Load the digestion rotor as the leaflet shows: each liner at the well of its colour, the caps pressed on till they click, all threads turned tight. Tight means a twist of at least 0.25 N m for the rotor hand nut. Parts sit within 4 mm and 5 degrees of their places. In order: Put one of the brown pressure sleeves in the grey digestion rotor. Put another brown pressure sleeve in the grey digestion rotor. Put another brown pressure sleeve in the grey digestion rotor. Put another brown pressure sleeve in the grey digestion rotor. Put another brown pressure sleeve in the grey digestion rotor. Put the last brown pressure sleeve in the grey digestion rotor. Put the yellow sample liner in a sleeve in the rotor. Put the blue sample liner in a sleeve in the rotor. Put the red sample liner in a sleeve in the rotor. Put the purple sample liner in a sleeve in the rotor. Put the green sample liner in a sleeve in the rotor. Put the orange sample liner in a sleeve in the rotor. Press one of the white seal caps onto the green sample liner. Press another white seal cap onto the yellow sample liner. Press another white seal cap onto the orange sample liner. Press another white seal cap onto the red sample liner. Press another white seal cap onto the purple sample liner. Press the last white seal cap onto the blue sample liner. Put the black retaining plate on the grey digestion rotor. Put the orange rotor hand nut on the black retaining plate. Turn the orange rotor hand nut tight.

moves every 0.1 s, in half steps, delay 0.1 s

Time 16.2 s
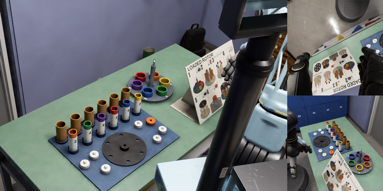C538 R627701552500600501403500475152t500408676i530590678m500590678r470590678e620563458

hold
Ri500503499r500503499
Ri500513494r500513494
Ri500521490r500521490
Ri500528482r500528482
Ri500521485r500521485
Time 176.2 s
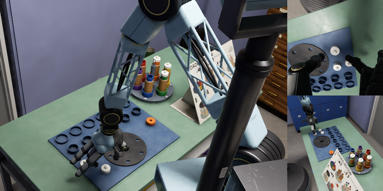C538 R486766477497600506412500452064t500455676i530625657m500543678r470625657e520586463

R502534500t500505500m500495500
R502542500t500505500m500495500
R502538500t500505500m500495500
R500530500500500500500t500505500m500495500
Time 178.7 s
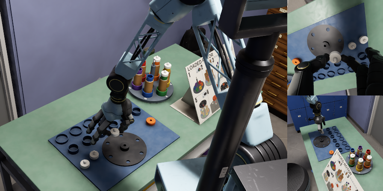C538 R492751507497600506408500462030t500472675i530598675m500526677r470599675e544581477

R525474611500518500500r500499500
R525474611500516500500
R525474611502516500500r500498501
R523474611502516502500
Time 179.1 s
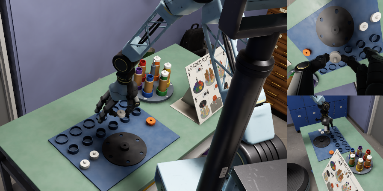C538 R497745531498600506404500473030t500472675i530595676m500526677r470597675e554583486

R523476609502516502500
R525474611500516500500
R525474611500516500500
R523476611502516500500
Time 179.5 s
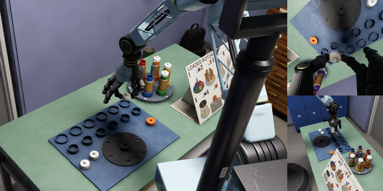C538 R502740554498600506401499485030t500472675i530594677m500526677r470595676e560587494

R525476609502516500500
R523474609502516500500
R523474611502516500500
R523474611502516500500
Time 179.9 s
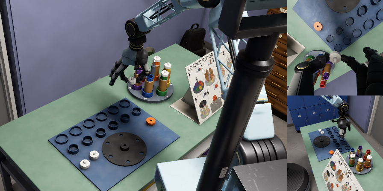C538 R507734577499600506400499497030t500472675i530594677m500526677r470595677e564594501

R525476611500516500500
R525476609500516500500
R525474611502516500500
R523474609504516500500
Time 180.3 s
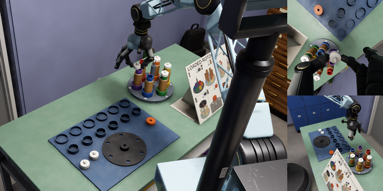C538 R512729601500600506400499508030t500472675i530594677m500526677r470595677e565605510

R522478603502514500500
R521482596502510500500
R519496588502508500500
R516516578
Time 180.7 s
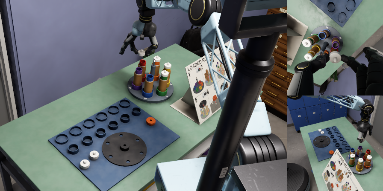C538 R517724623500600506402499518030t500472675i530594677m500526677r470595677e564620519

R513536568502504500500e471604533
R507552547
R500562522
R501554506
